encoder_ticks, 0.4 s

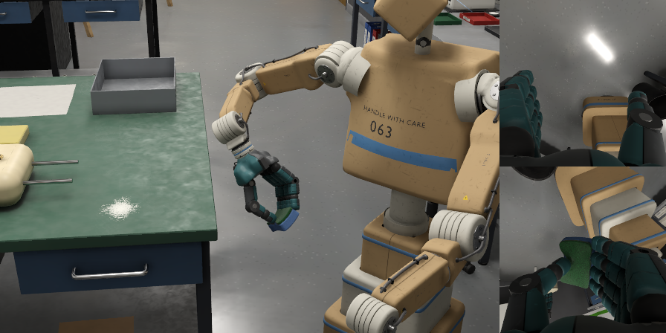R joints -17 68 129 -83 77 45, 248 -273 835, -12 58 -81, -93 22 30, 34, tips 0 -36 181, 43 25 184, 14 25 184, -14 25 184, -43 25 184. L joints 51 11 43 13 -91 95, 661 242 708, 0 0 -100, 0 -100 0, 156, tips 0 97 180, 43 -93 183, 14 -93 183, -14 -93 183, -43 -93 183. Torso joints 463. Camera 1524 655 1731, -70 -57 -44, -63 78 0
1850,2818,3520,1102,2929,2558,34,0,-36,181,43,25,184,14,25,184,-14,25,184,-43,25,184,2625,2179,2540,2200,1017,3131,156,0,97,180,43,-93,183,14,-93,183,-14,-93,183,-43,-93,183,463

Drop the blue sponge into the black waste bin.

1699,2641,3461,918,2781,2447,20,0,-31,180,43,23,183,14,23,183,-14,23,183,-43,23,183,2627,2179,2535,2200,1019,3131,156,0,97,180,43,-93,183,14,-93,183,-14,-93,183,-43,-93,183,463
